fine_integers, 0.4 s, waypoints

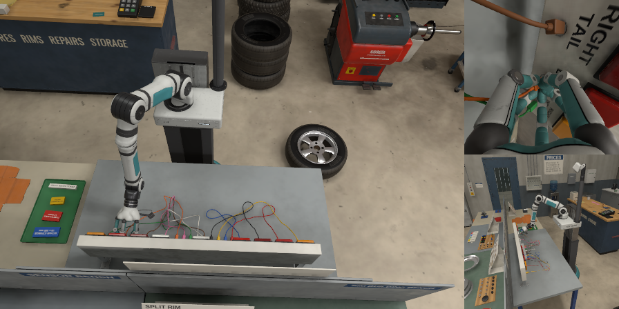R 676 -187 998, 83 -11 -54, 36 -64 68, 4, tips 0 -16 145, 7 -7 139, 4 3 138, -5 8 140, -15 2 143. Base. Camera 1100 261 2393, -55 1 -84, -4 100 4
67643,-18657,99786,22025,9434,11227,430,0,-1612,14468,677,-677,13944,439,313,13828,-461,765,14000,-1451,240,14336,0,0,0

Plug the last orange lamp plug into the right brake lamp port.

68015,-18637,99807,21960,9380,11335,661,0,758,12812,-1140,372,12406,-720,-1012,12356,706,-993,12353,1653,-1246,12331,-15,18,0
